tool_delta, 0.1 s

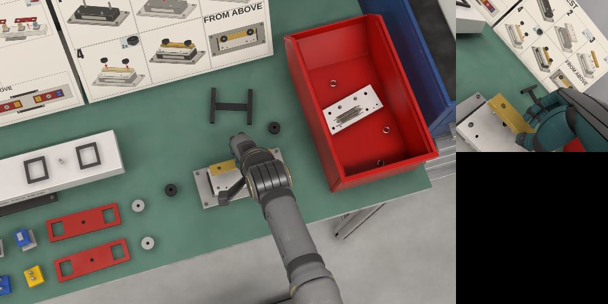R 36 1180 351, 1 100 -2, -28 3 96, 15, tips 13 24 104, 20 51 105, 5 51 105. Base. Camera 1264, 1 95 30, 100 -1 0

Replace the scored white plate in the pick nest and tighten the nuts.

R500500500500500500486t502521493i498489496m499490495 B500500500
